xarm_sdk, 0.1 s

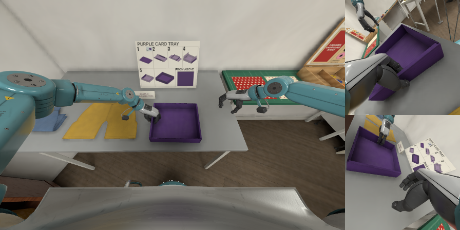R 493 -283 133, 0 0 -100, 66 75 0, 47, tips 15 16 125, 21 78 126, 4 79 126. L 482 113 24, 0 2 -100, -4 100 2, 8, tips 14 -35 125, 21 -57 126, 4 -59 125. Base. Head 0 55. Camera 124 0 601, 57 0 -82, 0 -100 0
right.set_servo_cartesian([492.6, -282.7, 132.9, -179.8, 0.1, 139.0])
right.set_gripper_position(420)
right.move_thumb(14.9, 15.8, 124.8)
right.move_index(20.8, 77.7, 125.6)
right.move_middle(3.9, 78.6, 125.9)
left.set_servo_cartesian([482.1, 112.9, 24.1, 178.8, 0.1, -177.6])
left.set_gripper_position(72)
left.move_thumb(14.1, -34.8, 124.6)
left.move_index(21.2, -57.3, 126.1)
left.move_middle(3.7, -58.6, 125.3)
base.move(0.0, 0.0, 0.0)
head.move(0.0, 55.1)

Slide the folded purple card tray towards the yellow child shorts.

right.set_gripper_position(425)
right.move_thumb(15.0, 16.2, 124.8)
right.move_index(20.7, 77.8, 125.6)
right.move_middle(3.9, 78.8, 125.9)
left.set_servo_cartesian([482.1, 113.0, 24.2, 178.8, 0.1, -177.6])
left.set_gripper_position(106)
left.move_thumb(14.1, -32.8, 124.1)
left.move_index(21.3, -59.7, 126.0)
left.move_middle(3.7, -61.7, 124.9)
